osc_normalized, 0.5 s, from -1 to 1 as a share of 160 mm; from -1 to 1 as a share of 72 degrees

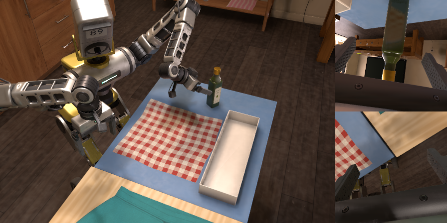R 381 -246 1001, 0 0 -100, 0 -100 0, 110. L 361 295 920, 21 76 -62, -95 31 4, 107. Base. Camera 995 -549 1726, -52 52 -68, 71 71 0

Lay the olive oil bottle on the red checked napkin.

[0.000, 0.000, 0.000, 0.000, 0.000, 0.000, -1.00, 0.006, 0.133, -0.169, 0.026, -0.036, 0.053, -0.95, 0.000, 0.000, 0.000]
